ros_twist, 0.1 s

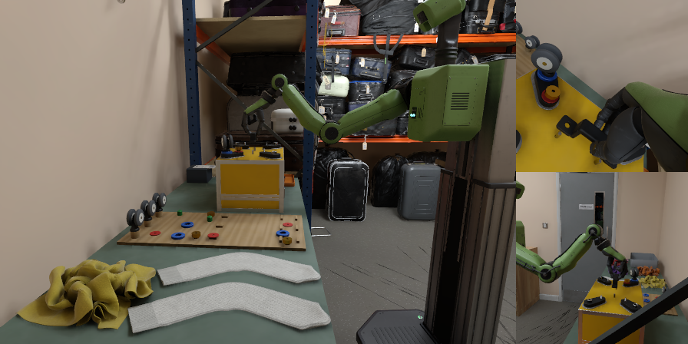R 686 -221 284, 0 -6 -100, 100 -9 0, 17, tips 16 30 124, 23 62 125, 6 61 125, -10 43 56. Base. Camera 715 1088 391, -4 -98 -20, -100 4 0

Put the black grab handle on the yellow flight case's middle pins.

twist: {linear: {x: 0.005, y: 0.005, z: -0.022}, angular: {x: 0.00, y: 0.00, z: 0.00}}
gripper: {position: 0.002}
thumb: {thumb_x: 0.000, thumb_y: 0.000, thumb_z: 0.000}
index: {index_x: 0.000, index_y: 0.000, index_z: 0.000}
middle: {middle_x: 0.000, middle_y: 0.000, middle_z: 0.000}
ring: {ring_x: 0.000, ring_y: 0.000, ring_z: 0.000}
cmd_vel: {linear: {x: 0.000, y: 0.000}, angular: {z: 0.00}}
